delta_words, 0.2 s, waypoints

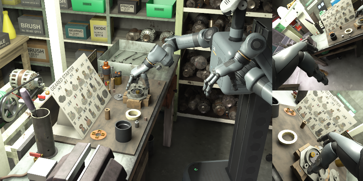R 1 925 1669, -3 100 3, -99 -3 -10, 69, tips 17 -11 122, 29 105 124, 6 44 75, -13 40 67. L 330 672 1193, 0 100 -1, 100 0 8, 96, tips 17 13 122, 29 -106 123, 6 -107 125, -18 -107 121. Base. Camera 1848, 0 49 87, 100 1 0

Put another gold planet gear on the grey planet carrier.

R left 68 up 36 away 54 ccw 10 tipleft 1 close 46t500536502i498473501m500500500r500500500 L right 0 tipaway 0
